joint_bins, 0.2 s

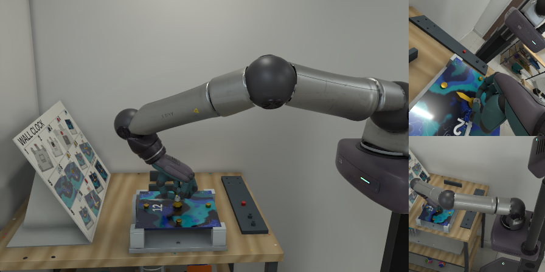R joints -16 79 -55 58 -138 -101 -28, 552 -86 916, -1 0 -100, -100 3 1, 4, tips 17 33 107, 19 58 108, 7 45 62, -10 43 56, -22 42 51. Torso joints 775. Base. Camera 599 789 1352, -12 -95 -28, -99 11 4

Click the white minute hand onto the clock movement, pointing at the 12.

128 128 128 128 128 128 128 0 128 128 128 128 128 128 128 128 128 128 128 128 128 128 128 128 128 128 128
